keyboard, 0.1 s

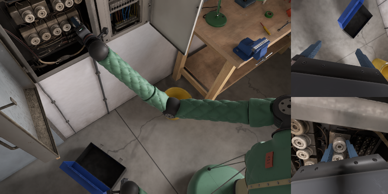R -303 733 806, -59 0 80, 29 93 22, 40. L -89 1319 115, -26 96 4, 14 0 99, 110. Camera 2042, 3 87 49, 100 -4 0

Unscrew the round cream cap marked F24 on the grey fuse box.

R> d1 i6 l8 x10 L> w1
